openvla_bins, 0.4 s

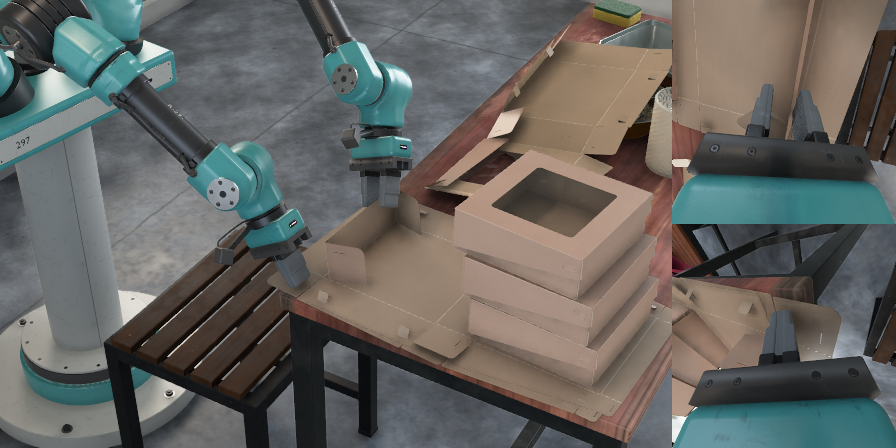R -62 82 1766, 44 87 23, -68 16 71, 0. L 74 -40 1844, -1 100 -3, -74 1 67, 26. Camera 1835, -2 -82 -57

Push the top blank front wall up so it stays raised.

134 136 126 128 128 128 1 130 126 125 129 128 129 103
